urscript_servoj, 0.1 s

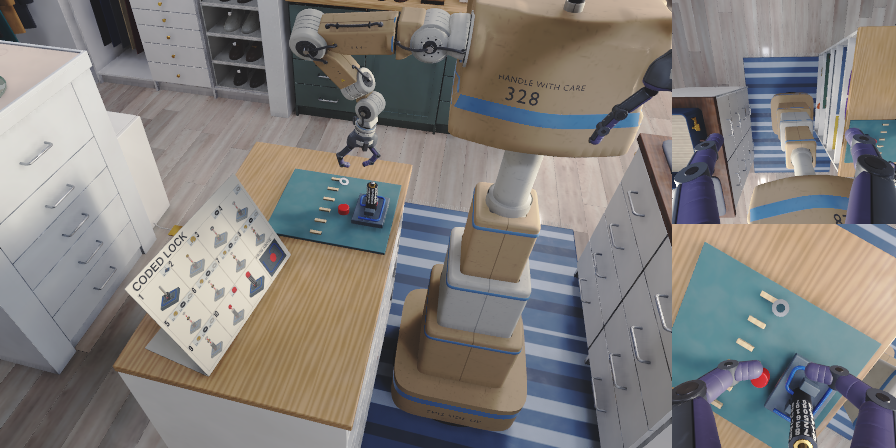R joints -5 90 -109 130 28 -47 -43, -65 -466 125, -8 -17 -98, -43 89 -12, 40, tips 0 -29 130, 0 28 130. L joints 155 -14 -146 65 -43 85 -97, 396 82 616, 1 0 -100, 0 -100 0, 126, tips 0 75 146, 0 -74 147. Torso joints 737. Base. Camera 1119 -258 1062, -69 -16 -70, -22 98 -1
servoj([-0.0897, 1.5625, -1.8952, 2.2658, 0.4964, -0.8209, -0.7522]) # right
rq_move(175) # right
set_thumb([0.000, -0.029, 0.130]) # right
set_index([0.000, 0.028, 0.130]) # right
servoj([2.7051, -0.2425, -2.5471, 1.1327, -0.7560, 1.4786, -1.6931]) # left
rq_move(0) # left
set_thumb([0.000, 0.075, 0.146]) # left
set_index([0.000, -0.074, 0.147]) # left
set_torso([0.737])
set_base([0.000, 0.000, 0.0000])

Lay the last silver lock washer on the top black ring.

servoj([-0.0708, 1.4446, -1.9567, 2.0776, 0.4958, -0.8133, -1.0075]) # right
set_index([0.000, 0.027, 0.130]) # right
servoj([2.7057, -0.2435, -2.5483, 1.1311, -0.7555, 1.4804, -1.6934]) # left
set_base([0.000, 0.000, 0.0003])
